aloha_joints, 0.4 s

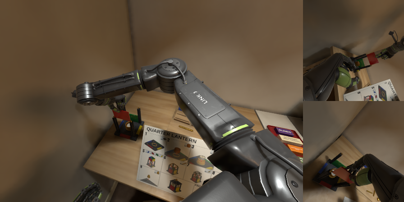R joints 98 8 -106 80 66 -102 114, 547 -75 248, -5 -16 -99, 69 -72 8, 0, tips 15 38 124, 24 52 126, 6 53 124, -10 43 56, -22 42 51. L joints -49 11 -4 125 118 -21 -12, 273 100 151, 42 -90 8, -88 -39 26, 26, tips 15 -27 124, 21 -67 125, 4 -67 126, -12 -68 122, -27 -70 109. Torso joints 464. Base. Camera 96 -37 680, 67 -34 -66, -45 -89 0
[-0.847, 0.193, -0.070, 2.179, 2.064, -0.372, -0.213, 0.27, 0.015, -0.027, 0.124, 0.021, -0.067, 0.125, 0.004, -0.067, 0.126, -0.012, -0.068, 0.122, -0.027, -0.070, 0.109, 1.706, 0.132, -1.854, 1.390, 1.158, -1.782, 1.981, 0.00, 0.015, 0.038, 0.124, 0.024, 0.052, 0.126, 0.006, 0.053, 0.124, -0.010, 0.043, 0.056, -0.022, 0.042, 0.051, 0.464, 0.000, 0.000, 0.000]

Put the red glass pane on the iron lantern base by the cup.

[-0.847, 0.193, -0.070, 2.179, 2.064, -0.372, -0.213, 0.27, 0.015, -0.027, 0.124, 0.021, -0.067, 0.126, 0.004, -0.067, 0.126, -0.012, -0.067, 0.122, -0.027, -0.070, 0.109, 1.688, 0.130, -1.861, 1.389, 1.146, -1.774, 1.992, 0.00, 0.016, 0.050, 0.120, 0.022, 0.047, 0.124, 0.006, 0.047, 0.121, -0.010, 0.044, 0.056, -0.021, 0.041, 0.051, 0.464, 0.000, 0.000, 0.000]
